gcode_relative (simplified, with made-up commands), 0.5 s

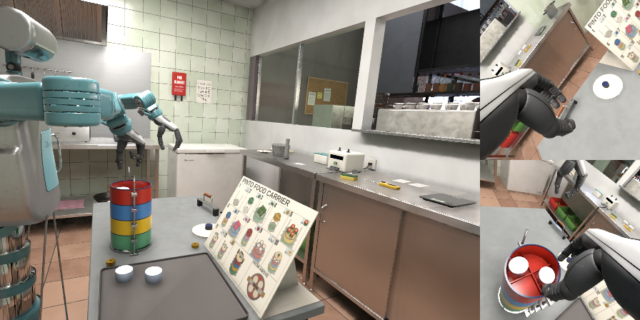R 367 -109 1090, -10 18 -98, 85 52 1, 34, tips 15 13 124, 15 80 126, 6 43 74. L 549 121 1118, 0 0 -100, -96 29 0, 34, tips 15 -22 124, 21 -71 125, 4 -71 125. Base. Camera 273 -1104 1279, 45 88 -16, 89 -45 6

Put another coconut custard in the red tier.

T1 G91 G1 X18.4 Y-89.0 Z-70.1 A0.8 B0.5 C-18.0 S35.1
T1 M100 (thumb) 0.0 -1.1 0.0
T1 M100 (index) 0.0 1.1 0.0
T2 G91 G1 X0.0 Y0.0 Z0.0 A0.0 B0.0 C0.0 S34.3
